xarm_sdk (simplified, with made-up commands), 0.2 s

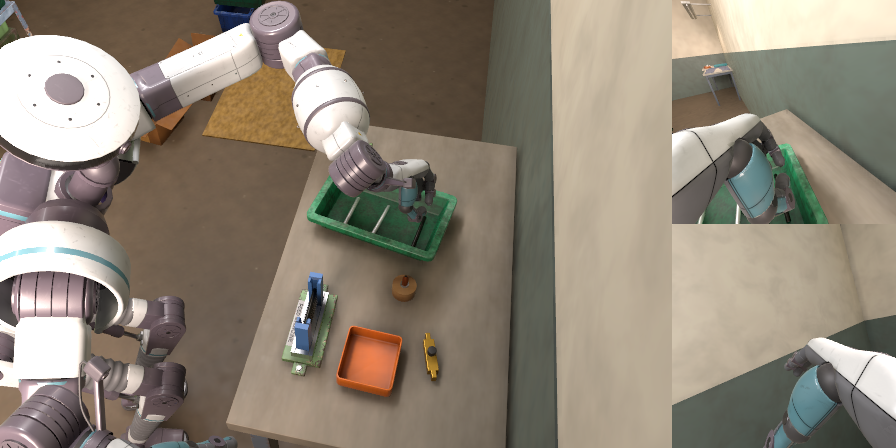R 403 -606 328, 85 5 -53, 27 -90 35, 119, tips 21 -14 152, 30 130 154, 6 130 155. L 811 -23 117, 37 -22 -90, -57 -82 -3, 4, tips 24 -41 133, 26 -76 135, 9 -55 93. Base. Camera 488 -842 1122, 10 62 -78, 99 -15 0
right.set_servo_cartesian([403.3, -606.2, 328.3, 146.8, -50.6, 43.3])
right.set_gripper_position(850)
right.move_thumb(21.3, -13.6, 151.9)
right.move_index(29.9, 129.6, 153.6)
right.move_middle(5.7, 130.2, 154.5)
left.set_servo_cartesian([810.9, -22.6, 116.8, -177.9, -25.2, -35.5])
left.set_gripper_position(29)
left.move_thumb(24.0, -40.7, 133.0)
left.move_index(26.5, -75.7, 135.0)
left.move_middle(8.8, -54.6, 93.0)
base.move(0.0, 0.0, 0.0)

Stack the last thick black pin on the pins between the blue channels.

right.set_servo_cartesian([403.9, -606.1, 328.1, 146.8, -50.6, 43.3])
left.set_servo_cartesian([825.5, -12.6, 66.7, -179.9, -25.0, -30.2])
left.set_gripper_position(28)
left.move_thumb(24.1, -40.8, 133.0)
left.move_index(26.3, -75.4, 134.9)
left.move_middle(8.8, -54.8, 93.0)
base.move(0.1, 0.2, 0.0)
